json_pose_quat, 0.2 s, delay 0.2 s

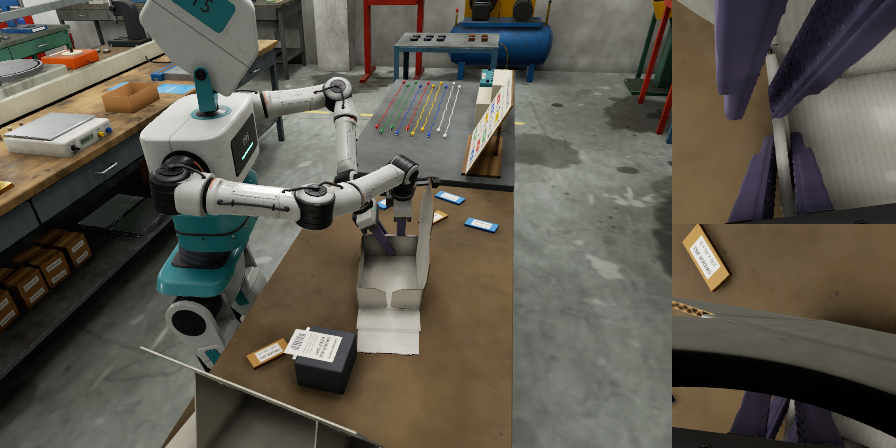R 547 96 897, -1 38 -93, 2 -93 -38, 20. L 517 87 824, 48 1 -88, 2 -100 0, 15. Base. Camera 539 -1128 1700, -13 83 -54, 99 12 -5
{"right": {"position": [0.547, 0.096, 0.897], "rotation": [0.191, -0.981, -0.012, 0.004], "gripper": 0.020}, "left": {"position": [0.517, 0.087, 0.824], "rotation": [0.004, -0.969, -0.009, -0.246], "gripper": 0.015}, "base": [0.000, 0.000, 0.000]}

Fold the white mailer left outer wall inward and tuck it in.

{"right": {"position": [0.547, 0.096, 0.904], "rotation": [0.192, -0.981, -0.013, 0.003]}}
